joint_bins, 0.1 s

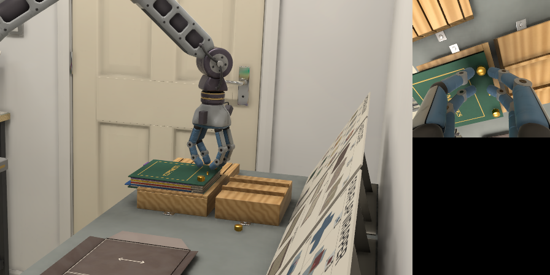R joints 58 48 85 0 47 48, 603 -546 916, 0 0 -100, -27 -96 0, 22, tips 19 -19 147, 18 19 147, -18 18 146, -18 -18 146. Torso joints 461. Camera -889 -939 1304, 94 26 -21, 27 -96 4

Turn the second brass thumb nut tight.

129 130 125 128 130 82 44 128 128 128 128 128 128 128 128 128 128 128 128 128
